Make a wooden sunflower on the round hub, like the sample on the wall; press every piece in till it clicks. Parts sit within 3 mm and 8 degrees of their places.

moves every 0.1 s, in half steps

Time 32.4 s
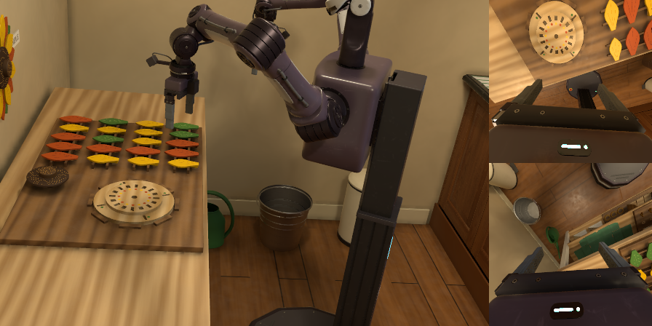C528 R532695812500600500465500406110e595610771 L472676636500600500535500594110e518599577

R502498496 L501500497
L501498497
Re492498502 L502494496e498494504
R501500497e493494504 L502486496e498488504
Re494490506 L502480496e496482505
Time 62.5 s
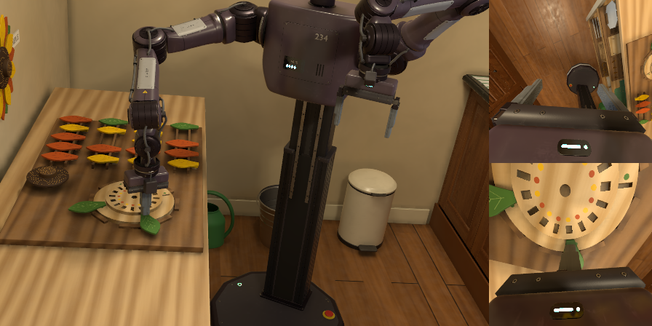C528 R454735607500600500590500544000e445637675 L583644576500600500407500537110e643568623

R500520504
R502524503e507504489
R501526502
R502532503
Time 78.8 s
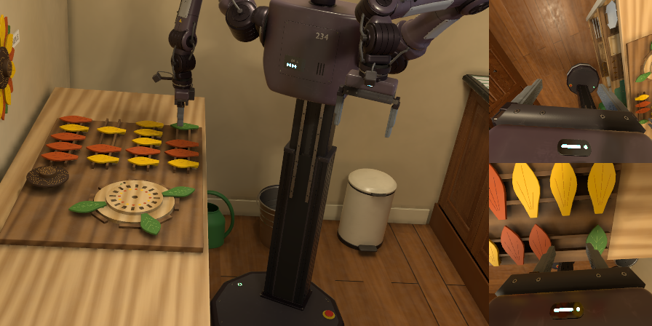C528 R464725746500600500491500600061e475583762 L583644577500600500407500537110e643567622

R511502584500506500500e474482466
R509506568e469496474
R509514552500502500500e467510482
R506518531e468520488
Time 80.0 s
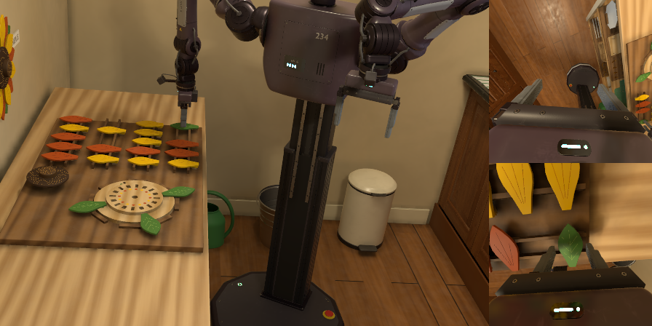C528 R466734760500600500493500600061e463589755 L583644577500600500407500537110e643567622

R503528501
R501518502
R503510501
hold
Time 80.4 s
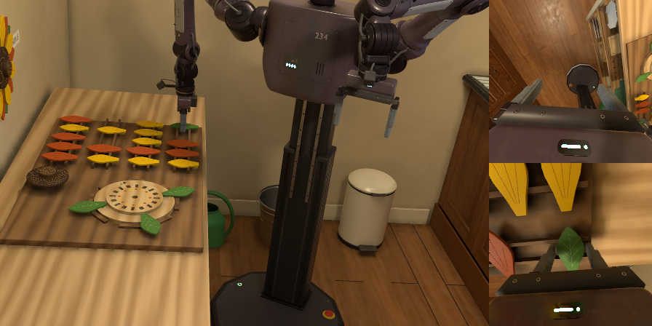C528 R466738760500600500493500600061e460593755 L582644577500600500407500537110e643567622

hold
R503498501500500500481
hold
hold
hold
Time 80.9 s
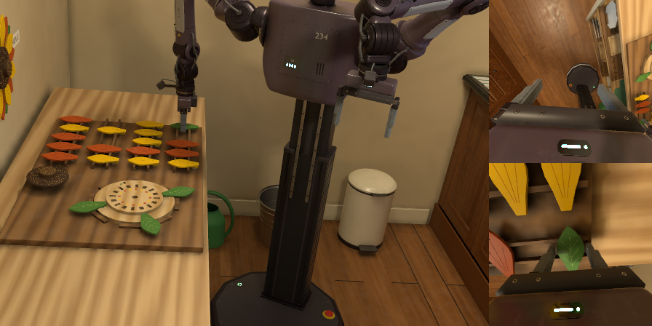C528 R466738760500600500493500600057e460593755 L582644577500600500407500537110e643567622

hold
hold
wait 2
R502472499
R499446494
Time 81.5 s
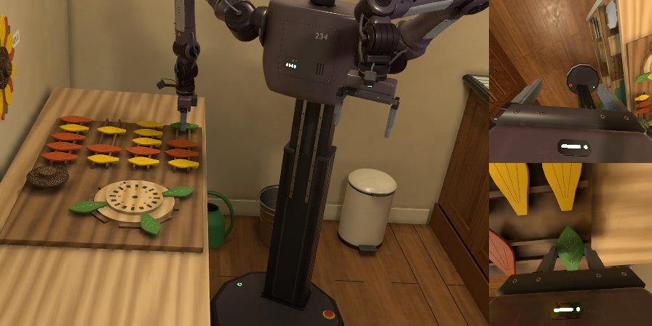C528 R466736760500600500493500600053e461591755 L582644577500600500407500537110e643567622

R486438464501508502500e540438493
R475446427500518500500
R463468403500530500500
R457490391500538500500
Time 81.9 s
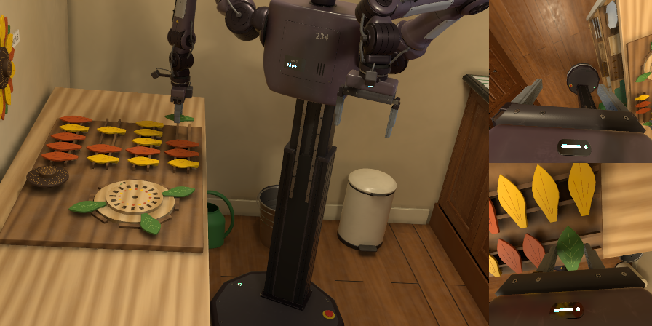C528 R460725746500600500507500600053e467581753 L583644577500600500407500537110e643567622

R453498384500542500500
R453498384500544500500e472540504
R455498385498542501500e464552502
R455498385498542501500e455560493
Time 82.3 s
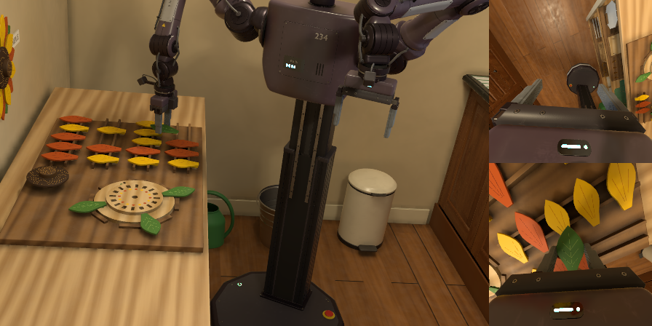C528 R450725720500600500538500592053e461588753 L582644577500600500407500537110e643567622

R455498385500544500500
R454498383500544500500
R454498383500542500500
R456498387500542500500
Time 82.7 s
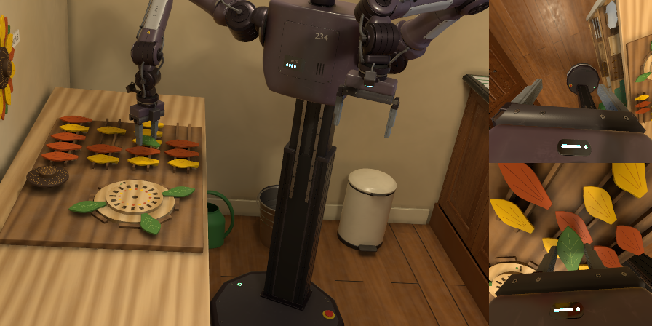C528 R440725694501600500566500575053e449604747 L582644577500600500407500537110e643567622

R457496389501542502500
R459498392501540502500
R463504403499534503500
R470512418498528501500
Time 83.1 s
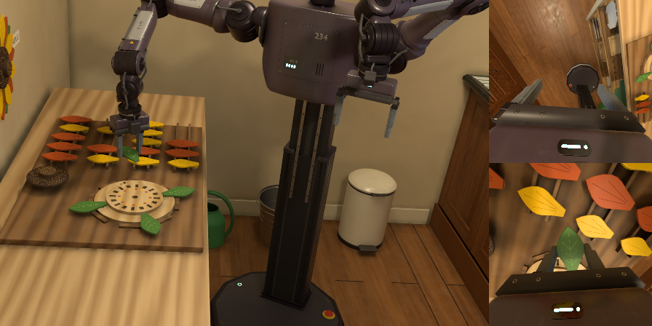C528 R431725670500600500585500552053e440621734 L582644576500600500407500537110e643567622

R480528445498518501500
R489542469501508502500
R497542490501504502500
R502532499
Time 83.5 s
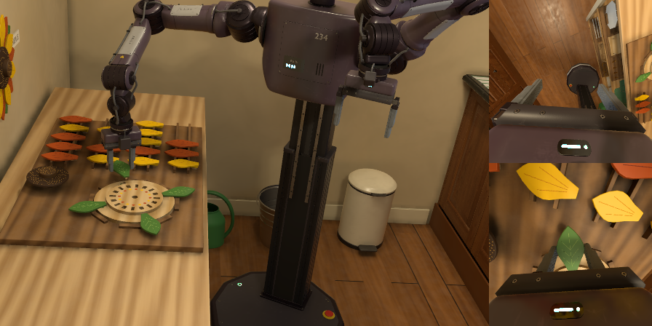C528 R427733661500600501590500544053e438630726 L582644576500600500407500537110e643567622

R504516502
hold
R501498502
hold
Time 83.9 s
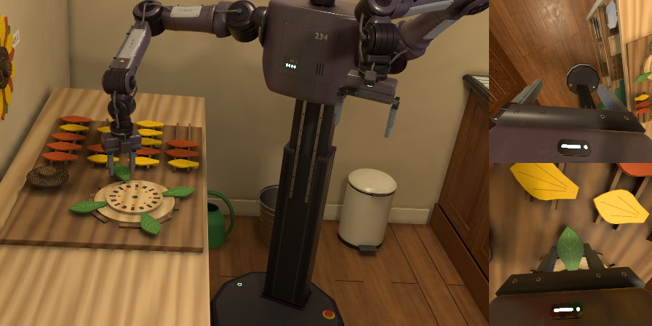C528 R427736661500600500590500544053e438631725 L582644577500600500407500537110e643567622

hold
R503502501
R503506501
R503508501
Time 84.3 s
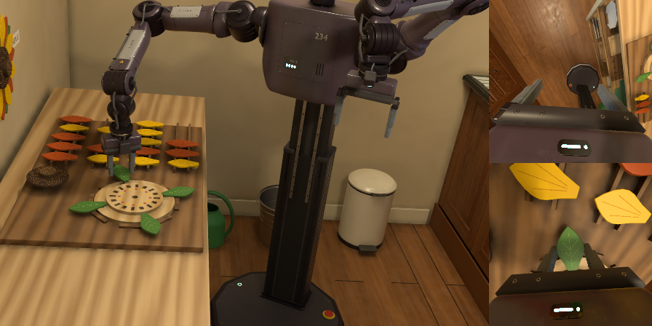C528 R427736661500600500590500544053e438631725 L582644577500600500407500537110e643567622

R503508501
R504508502
R504508502
hold
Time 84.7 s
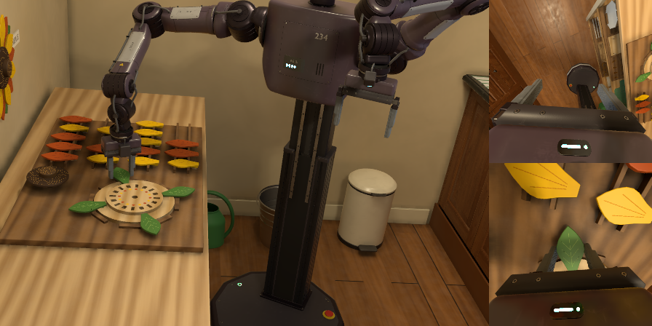C528 R427739661500600500590500544053e438632725 L582644577500600500407500537110e643567622

hold
R501498502500500500500
hold
R503498501500500500510
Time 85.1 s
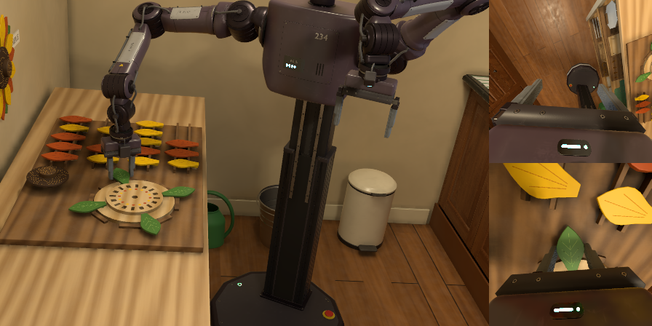C528 R427739661500600500590500544053e438632724 L582644577500600500407500537110e643567622

R503498501500500500509
hold
hold
hold
hold
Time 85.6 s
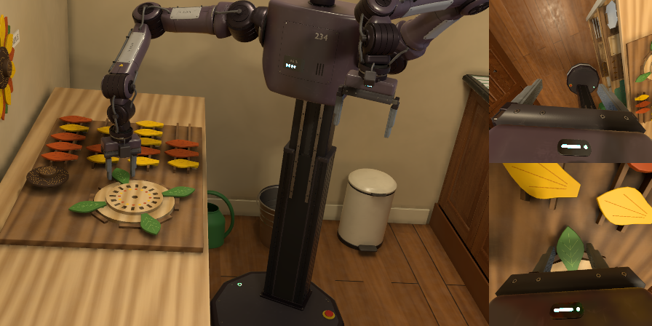C528 R427739661500600500590500544062e438632724 L582644577500600500407500537110e643567622

R503496501
R504480500
R505466497500500500460
R509468488500500500460
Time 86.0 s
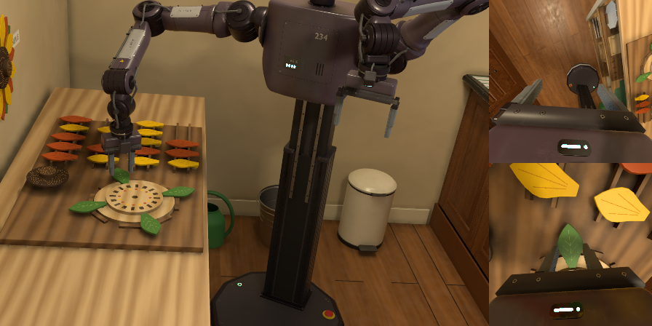C528 R428734660500600500590500544040e438631725 L582644577500600500407500537110e643567622

R513480479500500500460
R516492472500500500467
R515498471
R515502473
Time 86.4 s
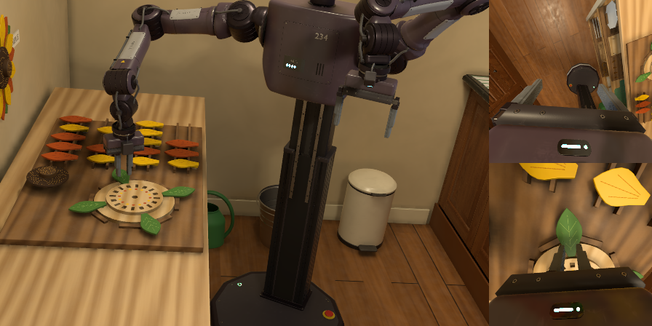C528 R431733654500600500590500544018e438633722 L582644576500600500407500537110e643567622

R513506479
R509508488
R506510494
R504516500
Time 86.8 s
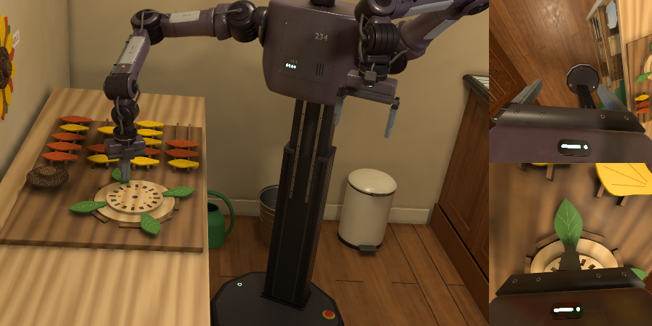C528 R432736651500600500590500544000e438636719 L582644577500600500407500537110e643567622

R504522500e499506487
R503526501
R503530501
R503532501
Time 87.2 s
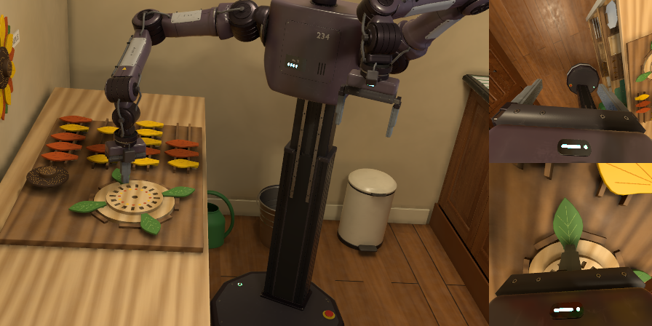C528 R432737651499600499590501544000e438636718 L584644577500600500407500537110e643567622

hold
hold
hold
R504494502500494500540
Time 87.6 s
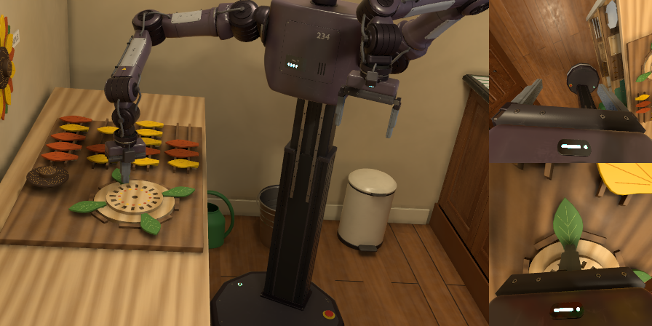C528 R432737651500600500590500544000e438637717 L583644577500600500407500537110e642567622

R503460510500484500540
R503430542500458500540
R511428584500432500540
R516454613498422501540
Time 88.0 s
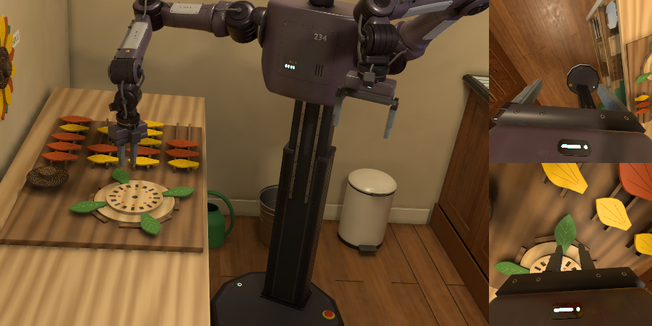C528 R433725662500600500567500575038e439627728 L582644576500600500407500537110e643567622

R518484625500420500531
R515500620501422497500
R510504607499428498500
R508504595500438500500e536442546
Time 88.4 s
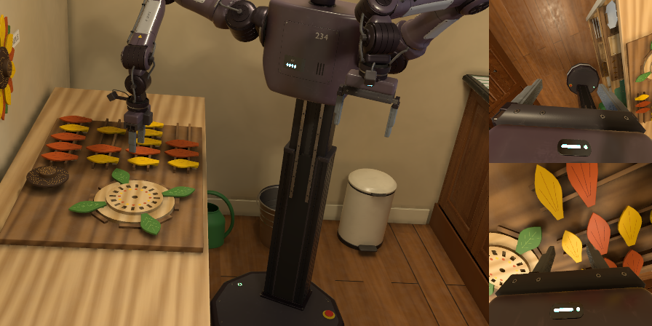C528 R435725689500600500516500599062e446609743 L582644577500600500407500537110e643567622

R509502585500448500500
R510506570500464500500
R509512557500480500500
R506516531
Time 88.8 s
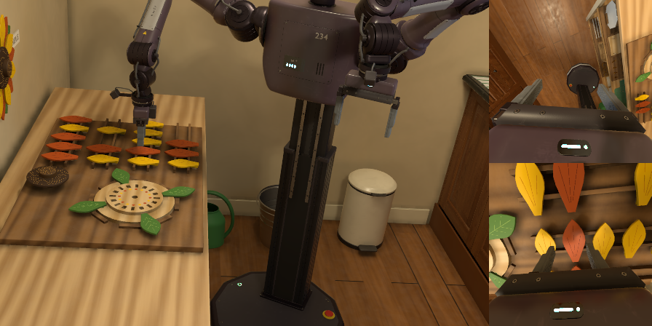C528 R436727702500600500493500600062e451601749 L583644577500600500407500537110e643567622

R502518512
R502512503
hold
hold
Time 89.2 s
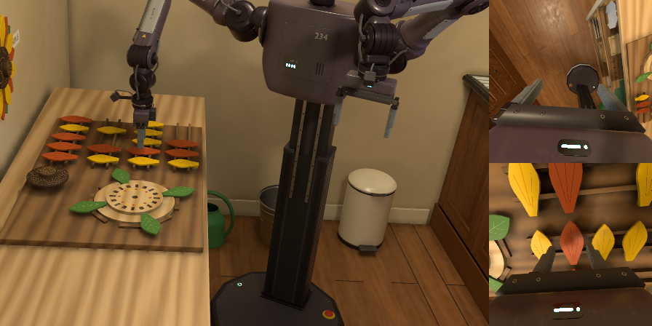C528 R436730703500600500493500600062e451601748 L582644576500600500407500537110e643567622

R504498502
hold
hold
R504516502
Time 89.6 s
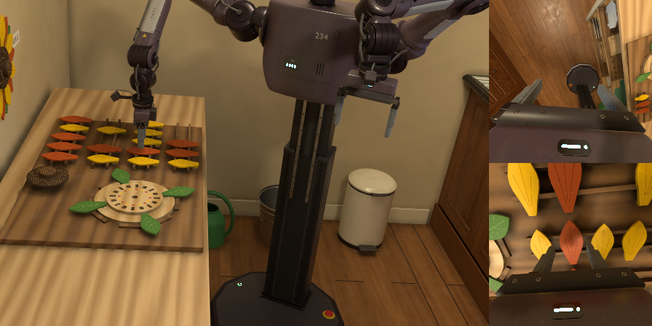C528 R436730703500600500493500600062e451601748 L583644577500600500407500537110e643567622

R506534506
R505536504
R503528501
R504518502
